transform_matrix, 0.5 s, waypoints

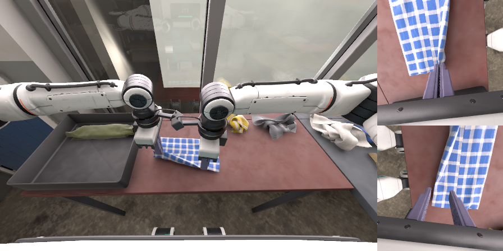R 353 -58 857, 0 0 -100, 99 -15 0, 44. L 393 112 854, 0 0 -100, -100 6 0, 2. Base. Head 0 49. Camera 148 0 1276, 66 0 -75, 0 -100 0
right matrix: 0.149 0.989 0.001 0.353 0.989 -0.149 -0.004 -0.058 -0.003 0.002 -1.000 0.857; gripper: 0.044
left matrix: -0.055 -0.998 0.001 0.393 -0.998 0.055 0.002 0.112 -0.002 -0.001 -1.000 0.854; gripper: 0.002
base: 0.000 0.000 0.000
head: -0.003 0.851

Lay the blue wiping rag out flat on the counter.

right matrix: 0.218 0.976 0.000 0.351 0.976 -0.218 -0.005 -0.055 -0.004 0.001 -1.000 0.830; gripper: 0.050
left matrix: -0.174 -0.985 -0.003 0.419 -0.985 0.174 -0.007 0.110 0.007 0.002 -1.000 0.850; gripper: 0.001
